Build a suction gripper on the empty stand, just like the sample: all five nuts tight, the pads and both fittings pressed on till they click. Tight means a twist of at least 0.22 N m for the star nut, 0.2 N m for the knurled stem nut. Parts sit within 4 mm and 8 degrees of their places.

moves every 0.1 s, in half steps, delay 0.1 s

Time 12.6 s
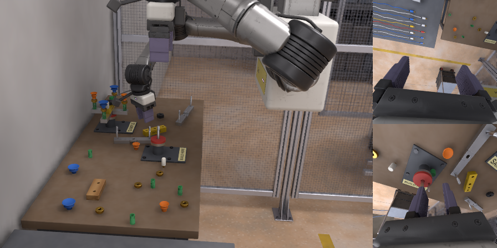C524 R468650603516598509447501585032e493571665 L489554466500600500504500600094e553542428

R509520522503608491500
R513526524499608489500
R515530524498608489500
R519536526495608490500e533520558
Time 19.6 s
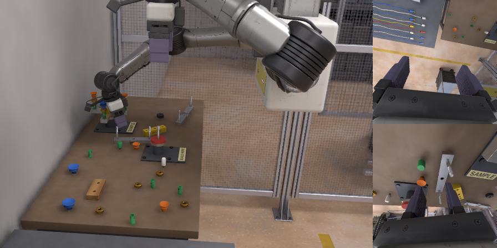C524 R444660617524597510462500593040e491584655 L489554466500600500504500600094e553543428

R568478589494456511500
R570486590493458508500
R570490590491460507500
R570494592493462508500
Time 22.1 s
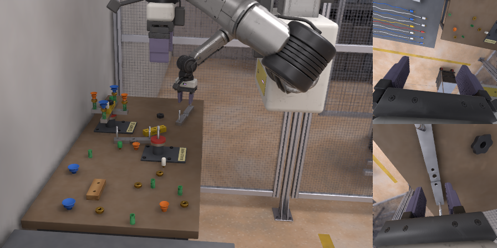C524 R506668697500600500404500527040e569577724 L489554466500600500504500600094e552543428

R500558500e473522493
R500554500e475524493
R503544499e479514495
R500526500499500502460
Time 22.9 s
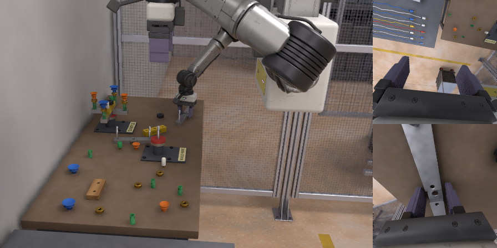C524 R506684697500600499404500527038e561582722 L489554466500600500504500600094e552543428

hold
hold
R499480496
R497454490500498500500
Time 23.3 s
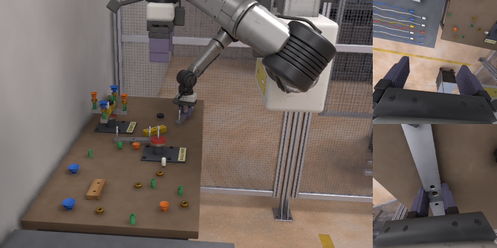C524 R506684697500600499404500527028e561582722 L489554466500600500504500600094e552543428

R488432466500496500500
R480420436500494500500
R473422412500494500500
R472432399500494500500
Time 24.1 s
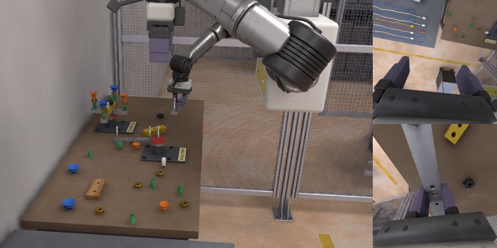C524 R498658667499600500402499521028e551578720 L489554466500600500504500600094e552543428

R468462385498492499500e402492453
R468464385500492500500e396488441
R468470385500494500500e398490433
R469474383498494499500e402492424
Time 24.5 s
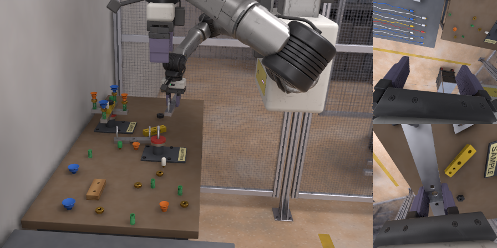C524 R492651643500600500401500516028e529576709 L489554466500600500504500600094e552543428

R469480383500494500500
R467484383500494500500
R469492383498492499500
R470506390500492500500
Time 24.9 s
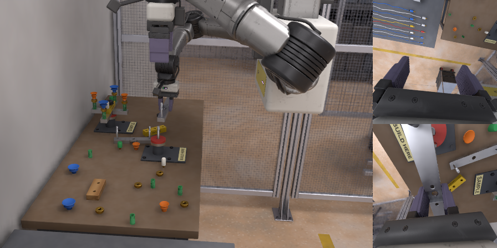C524 R485646618500600500401500512028e509576691 L489554466500600500504500600094e552543428

R478520416499494502500
R486530449499494502500
R493524478
R498510495
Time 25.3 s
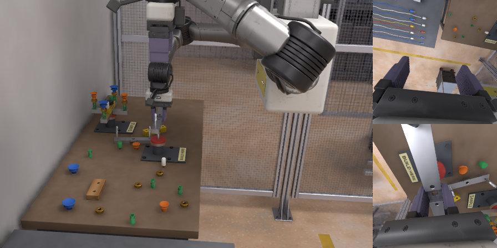C524 R480650599500600500400500506028e498580675 L489554466500600500504500600094e552543428

R497500501
hold
hold
hold
R499508502
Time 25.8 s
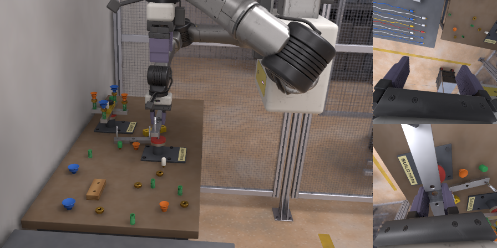C524 R480651598500600500400500506028e498581674 L489554466500600500504500600094e552543428

R499518502e499506496
R500526500e499510496
R501528498e499514496
R500528500e499516496
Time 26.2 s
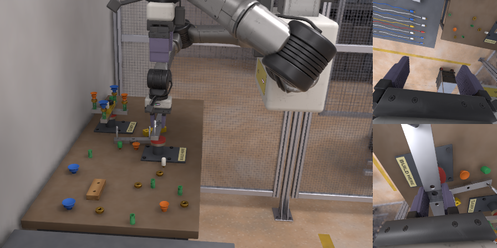C524 R480656598500600500400500506028e498582673 L489554466500600500504500600094e552543428

R500522500e501514498
R497526501e500518494
R497534501e500520494
R497532501e499514496
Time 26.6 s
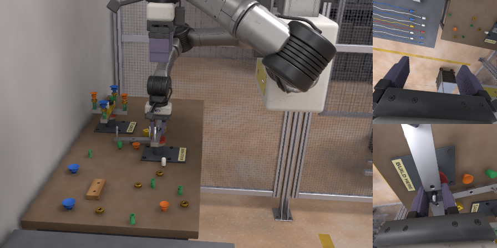C524 R480662598500600500400500506028e498586672 L489554466500600500504500600094e552543428

R497524501
R497510501
R497502501
hold
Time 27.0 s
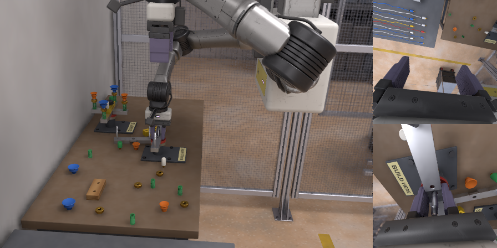C524 R480667598500600500400500506028e498589671 L489554466500600500504500600094e552543428

hold
R497500501500500500510
R497500501500500500508
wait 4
R500488500
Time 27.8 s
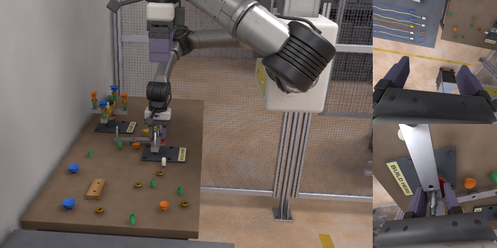C524 R479667598500600500400500506036e498589672 L489554466500600500504500600094e552543428

R500462500
R497438501500494500505
R497426503500486500500
R486436510500468500500
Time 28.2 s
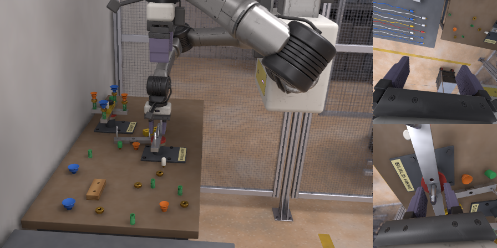C524 R479659598500600500400500504036e498585673 L489554466500600500504500600094e552543428

R469458523500444500500
R451482536500428500500
R441496543500422500500
R436508545500422500500e504490508
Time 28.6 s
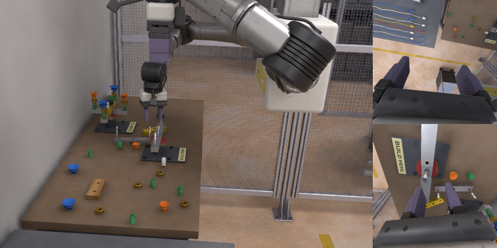C524 R473650603500600500405500468041e499578676 L489554466500600500504500600094e552543428

R432516549500422500500
R432520549500422500500
R434526549502422501500
R436534545502422501500
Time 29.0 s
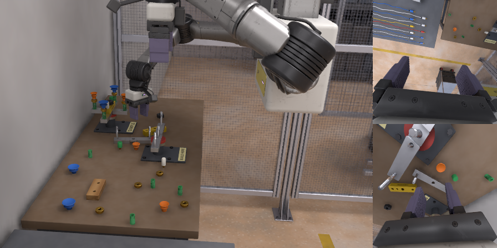C524 R459652613500600500439500421041e500578678 L489554466500600500504500600094e552543428

R441542541500422500500
R453546532499430502500
R469544521499442502500
R485532512500462500500
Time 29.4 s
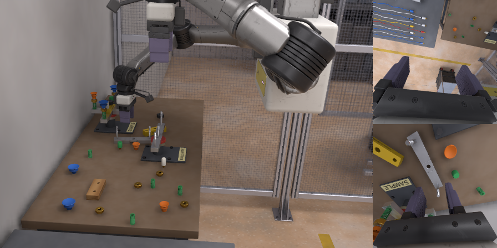C524 R446661622500600500489500401041e499583676 L489554466500600500504500600094e552543428

R495514502500484500500
hold
R500500500
hold
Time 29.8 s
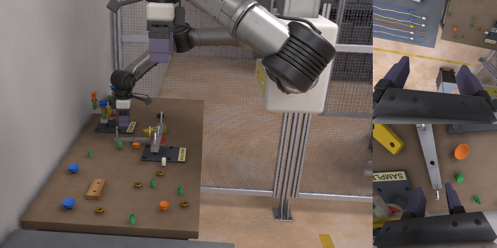C524 R444665623500600500507500400041e499586675 L489554466500600500504500600094e552543428

R500510500
R500528500500498500500
R500544500
R502554501
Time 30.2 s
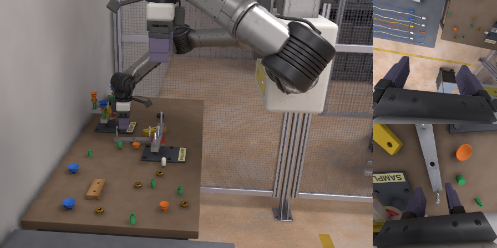C524 R444669624500600500507500400041e499587674 L489554466500600500504500600094e552543428

R501554498
R500552500
R500542500
R500528500
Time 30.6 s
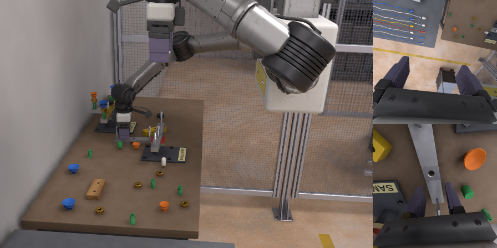C524 R444680624500600500507500400041e499594671 L489554466500600500504500600094e552543428

R500514500500500500460
hold
R500502500
hold
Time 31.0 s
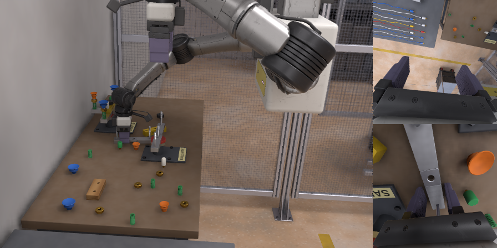C524 R444683623500600500507500400034e499597669 L489554466500600500504500600094e552543428

R500500500
hold
R500486500e497484501
R500458500
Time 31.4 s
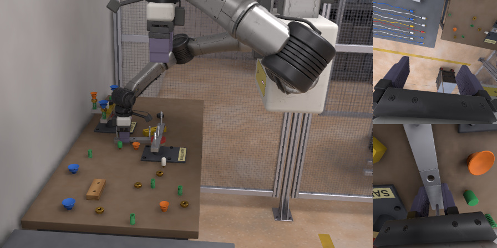C524 R444683623501600500507500400027e499597669 L489554466500600500504500600094e552543428

R498424499
R497400501
R501384498500500500500
R507378492500502500500
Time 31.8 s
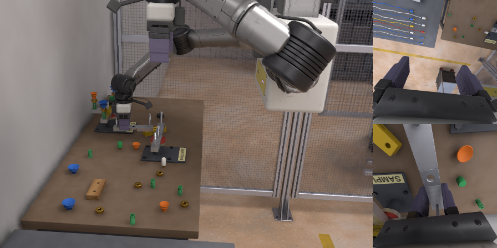C524 R444666623500600500507500400027e499588673 L489554466500600500504500600094e552543428

R524388479500504500500
R544404460501506498500
R563432441501508498500e500454500 Le500500500
R579462426501510498500e492470487
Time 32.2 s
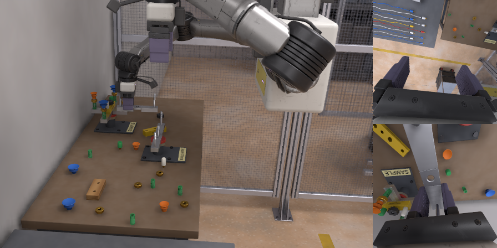C524 R451644618499600500504500400027e500575678 L489554466500600500504500600094e552543428

R584496423501510498500e488494479
R579526426498510499500e483510469
R562542443498508499500
R537542466499506497500
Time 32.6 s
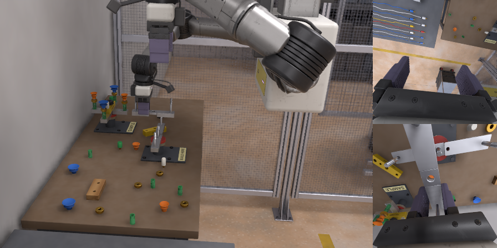C524 R468645602499600500496500400027e498572674 L489554466500600500504500600094e552543428

R516532484
R504516495
R500502500500500500500
hold
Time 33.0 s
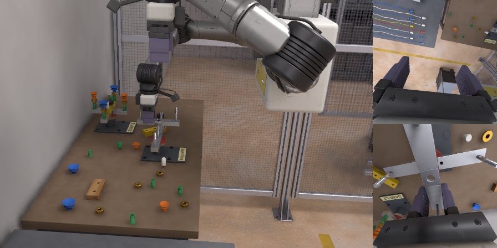C524 R471650599500600500494500400027e496576671 L489554466500600500504500600094e552543428

R500498500
R500504500
R500512500
R500522500
R500528500
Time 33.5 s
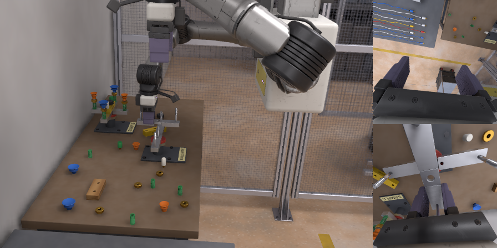C524 R471652599500600500494500400027e496577671 L489554466500600500504500600094e552543428

R500534500
R498540499
R498538499
R497530501
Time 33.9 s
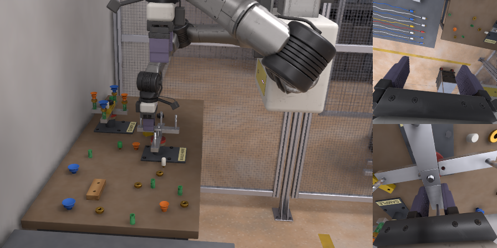C524 R471659599500600500494500400027e496581670 L489554466500600500504500600094e552543428

R497522501
R497518501
R498512499
hold
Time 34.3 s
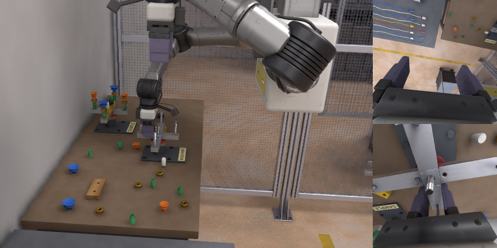C524 R471665599500600500494500400027e496585669 L489554466500600500504500600094e552543428

hold
R497500501500500500510
R497500501500500500509
hold
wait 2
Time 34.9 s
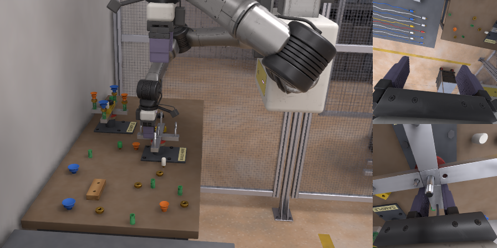C524 R471666599500600500494500400027e496585669 L489554466500600500504500600094e552543428

hold
R500496500
R500472500
R500444500500504500504
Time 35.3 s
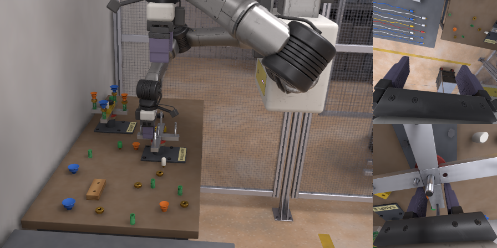C524 R471665599500600500494500400036e496585669 L489554466500600500504500600094e552543428

R499422508500526500500
R501414522500552500500
R502424543500580500500e521454543
R503444565500598500500e531464557
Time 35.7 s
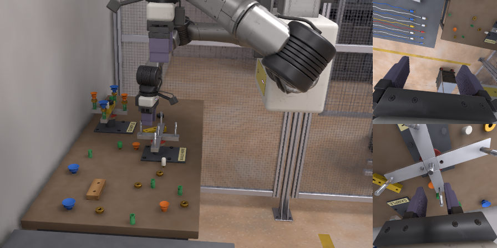C524 R471650601500600500475500403036e497577674 L489554466500600500504500600094e552543428

R504464580501608498500e542478568 Le502498501
R506478587501610498500e547490567
R507494589500608500500e550498564
R505508591500608500500e552506563
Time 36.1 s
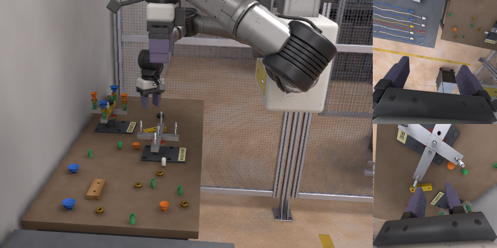C524 R472641617500600500415500448040e506572687 L489554466500600500504500600094e553543428

R504528592500608500500e552516556
R503546588500608500500e552522552
R505572578500604500500e542536538
R504590567500596500500e530546523
